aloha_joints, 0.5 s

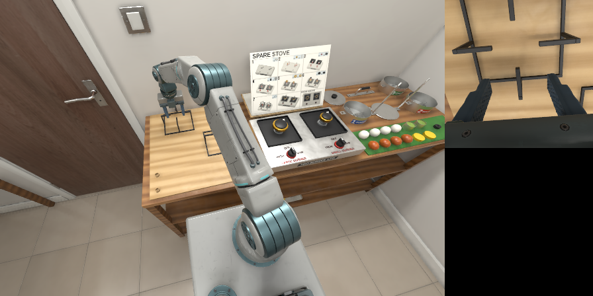R joints -10 56 16 62 -15 63 27, 688 211 110, 0 0 -100, 0 -100 0, 68. Torso joints 546. Base. Head -14 54. Camera -6 133 727, 57 -14 -81, -24 -97 0
[-0.183, 0.982, 0.283, 1.084, -0.258, 1.105, 0.463, 0.62, 0.546, 0.000, 0.000, 0.000, -0.237, 0.948]

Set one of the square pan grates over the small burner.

[-0.187, 1.026, 0.271, 1.097, -0.264, 1.045, 0.467, 0.16, 0.546, 0.000, 0.000, 0.000, -0.237, 0.948]
